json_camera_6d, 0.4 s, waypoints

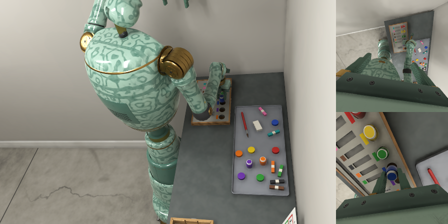R 304 -84 1823, 22 66 72, 89 16 -42, 31. L 36 -506 1499, 23 66 72, 82 27 -51, 110. Base. Camera 1390, -23 -66 -72
{"right": {"position": [0.304, -0.084, 1.823], "rotation": [0.396, -0.737, 0.548, 0.891, 0.163, -0.424], "gripper": 0.031}, "left": {"position": [0.036, -0.506, 1.499], "rotation": [0.530, -0.701, 0.476, 0.817, 0.272, -0.508], "gripper": 0.110}, "base": [0.000, 0.000, 0.000]}

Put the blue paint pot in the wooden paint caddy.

{"right": {"position": [0.309, -0.069, 1.839], "rotation": [0.382, -0.741, 0.552, 0.898, 0.157, -0.411], "gripper": 0.022}, "left": {"position": [0.036, -0.506, 1.499], "rotation": [0.530, -0.702, 0.476, 0.817, 0.273, -0.508], "gripper": 0.110}, "base": [0.000, 0.000, 0.001]}
